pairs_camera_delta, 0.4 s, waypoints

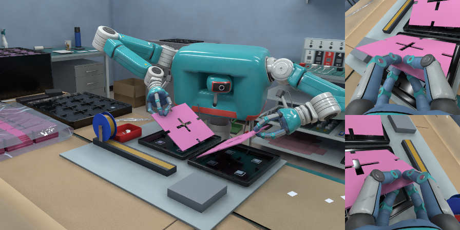R -40 -2 1128, 17 71 -68, -96 27 4, 8, tips 0 -12 123, 9 0 123, 0 10 122, -7 0 123. L 270 52 984, -92 36 12, -16 -64 75, 6, tips 0 11 122, 11 0 123, 0 -9 122, -8 0 122. Base. Camera 1219, 2 -95 -31

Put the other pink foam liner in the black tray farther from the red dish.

R: position x=-4 y=+27 z=+12 rotation rx=+0.4 ry=+2.7 rz=-1.9 grip=-8 thumb thumb_x=+0 thumb_y=+2 thumb_z=-1 index index_x=-5 index_y=-2 index_z=-2 middle middle_x=+0 middle_y=-3 middle_z=-1 ring ring_x=+4 ring_y=-2 ring_z=-2 | L: position x=+2 y=+29 z=+6 rotation rx=+2.3 ry=-1.1 rz=-1.1 grip=-3 thumb thumb_x=+0 thumb_y=-2 thumb_z=+0 index index_x=-1 index_y=+0 index_z=+0 middle middle_x=-1 middle_y=+2 middle_z=-1 ring ring_x=+2 ring_y=+0 ring_z=-1 | base forward=+0 left=+0 turn_left=+0.0
